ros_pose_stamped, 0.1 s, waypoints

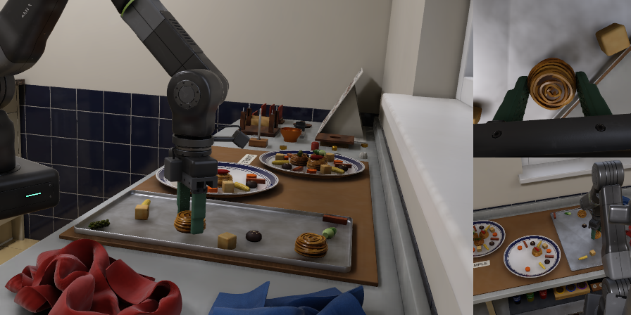R 568 116 43, 0 0 -100, 90 -43 0, 52. Base. Camera 1138 -518 356, -59 78 -22, 79 61 6
pose: {position: {x: 0.5679, y: 0.1165, z: 0.0430}, orientation: {x: 0.844, y: 0.536, z: 0.000, w: 0.001}}
gripper: {position: 0.0522}
base: {forward: 0.0000, left: 0.0000, turn_left: 0.000}

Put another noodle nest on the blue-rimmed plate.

pose: {position: {x: 0.5216, y: 0.1764, z: 0.0867}, orientation: {x: 0.874, y: 0.487, z: 0.000, w: 0.002}}
gripper: {position: 0.0485}
base: {forward: 0.0000, left: 0.0001, turn_left: 0.000}
